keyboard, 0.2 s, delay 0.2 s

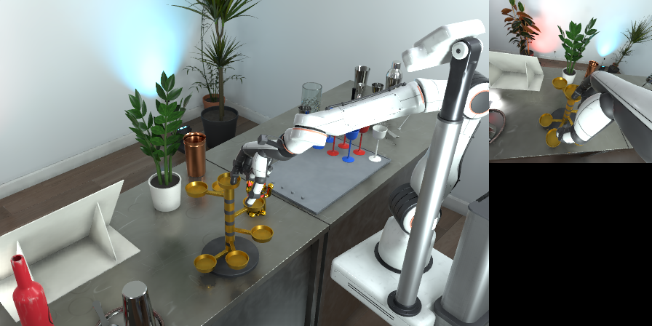R -4 800 1149, -36 92 -17, -43 0 90, 58, tips 22 14 177, 18 126 177, 9 62 105, -14 57 94, -30 55 84. Base. Camera 1115, 0 53 85, 100 0 0

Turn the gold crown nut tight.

> a6 f1 w30 q4 x3 index 1 -1 0
